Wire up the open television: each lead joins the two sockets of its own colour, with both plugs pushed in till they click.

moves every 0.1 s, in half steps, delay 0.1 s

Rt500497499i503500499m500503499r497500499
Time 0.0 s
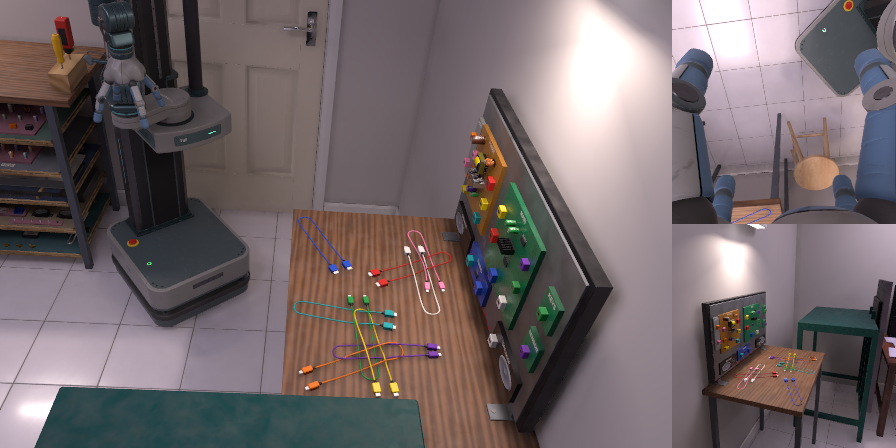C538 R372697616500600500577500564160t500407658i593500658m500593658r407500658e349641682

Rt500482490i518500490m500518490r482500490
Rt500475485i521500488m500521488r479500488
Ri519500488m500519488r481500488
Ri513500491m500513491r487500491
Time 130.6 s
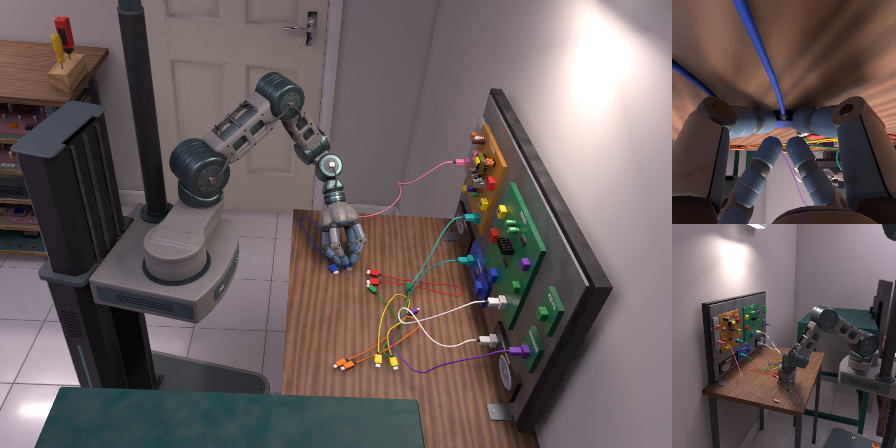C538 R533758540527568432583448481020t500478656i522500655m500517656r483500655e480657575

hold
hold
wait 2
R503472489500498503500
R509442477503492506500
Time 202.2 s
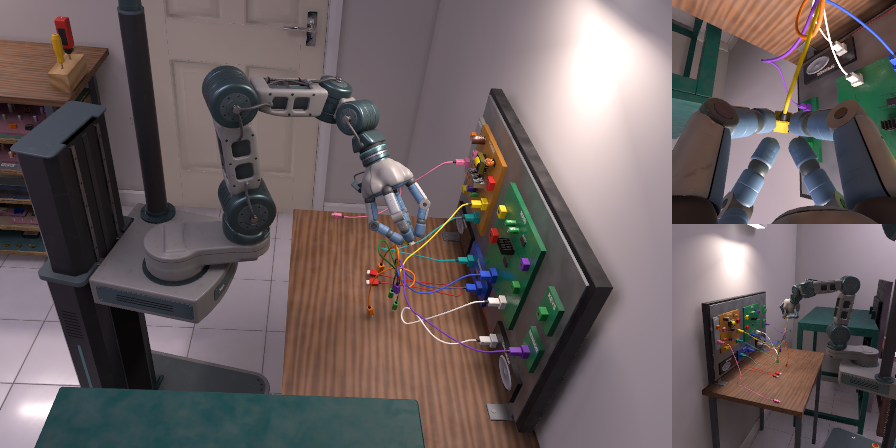C538 R555678476547567443585448508023t500478656i518500655m500520658r480500657e460625506

hold
hold
hold
hold
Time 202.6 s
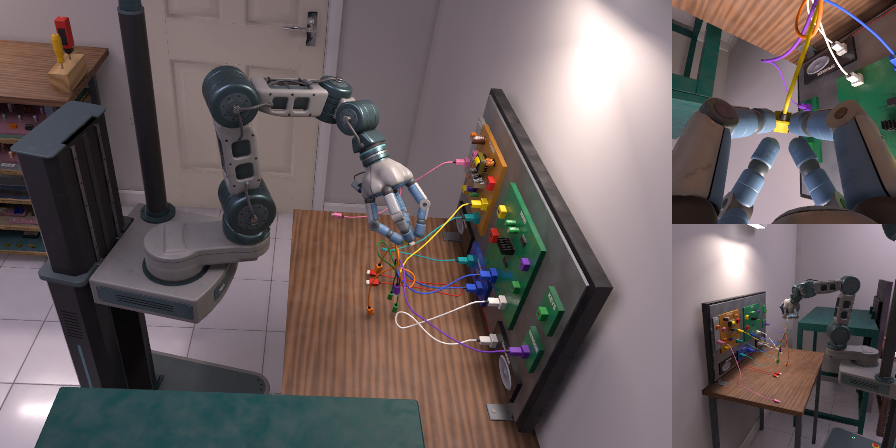C538 R555678476546567442585448508023t500478656i518500655m500520658r480500657e460625506

hold
hold
hold
hold
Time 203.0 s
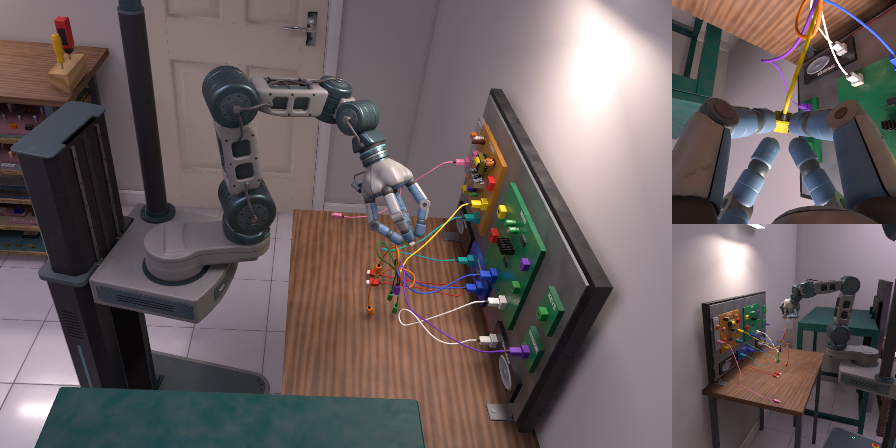C538 R555678476546567442585448508023t500478656i518500655m500520658r480500657e460625506

hold
hold
R504500501501496501500
R530500510500482503500
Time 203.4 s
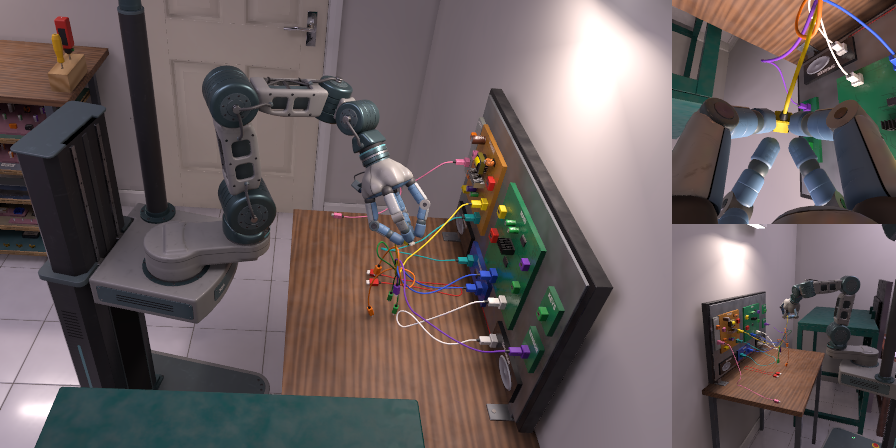C538 R555678476546567442585448508023t500478656i518500655m500520658r480500657e460625506

R559502520501466504500
R578504530501454507500
R583502536501446507500
R576500543501440504500
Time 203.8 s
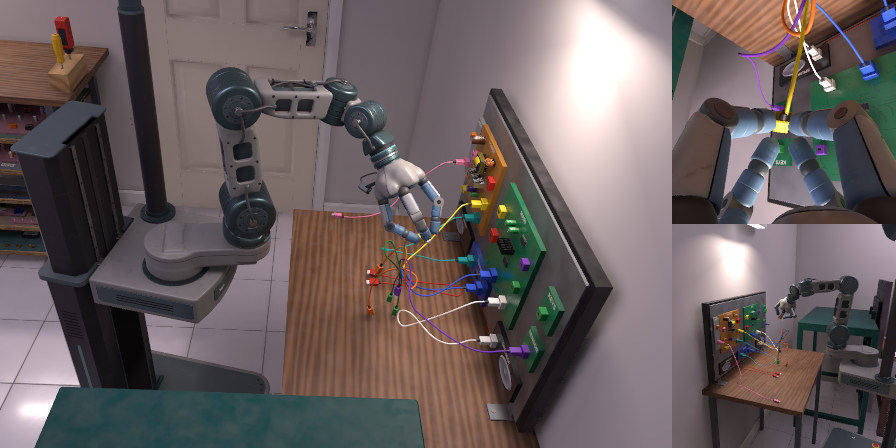C538 R565679480555569453583451525023t500478656i518500655m500520658r480500657e463625503

R562500548500438503500
R542498554500438503500
R531498559501440501500
R523498562501442499500
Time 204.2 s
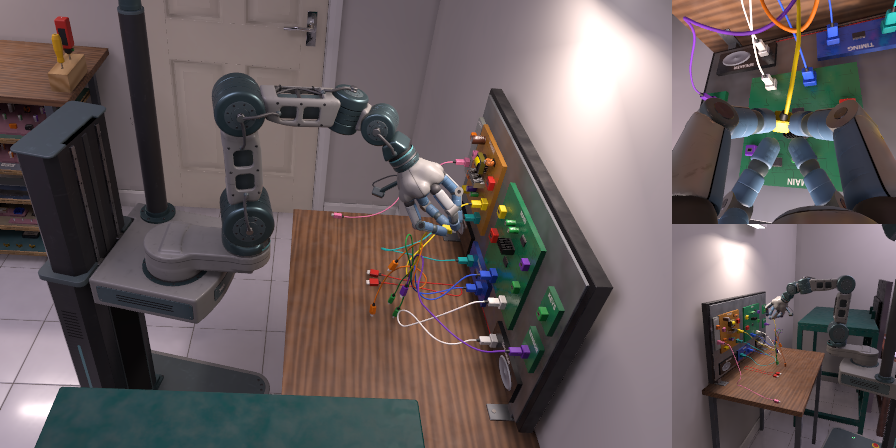C538 R579679490567572479567454558023t500478656i518500655m500520658r480500657e465625497

R524500561501444499500
R544500547500460500500
R566500527500476500500
R572500513
